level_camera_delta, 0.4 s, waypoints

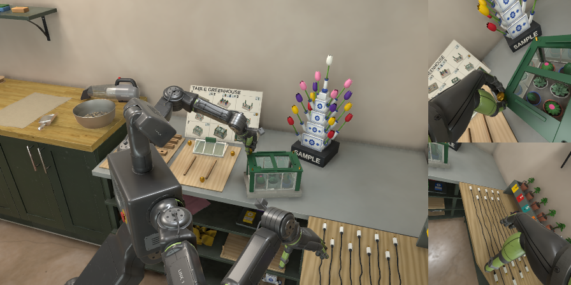R 233 811 682, 0 100 0, 89 0 45, 96, tips 15 -12 123, 21 106 124, 4 106 125, -13 107 122, -28 104 102. L 154 899 1372, 0 100 0, -50 0 -86, 18, tips 16 -31 124, 24 -64 125, 6 -64 126, -9 -40 62, -21 -40 56. Base. Camera 1065, -1 53 85, 100 1 0

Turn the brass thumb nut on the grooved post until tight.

R499500500t500500500 L498500500500589500485t500495499i500501500m500504499r499499498l500499498
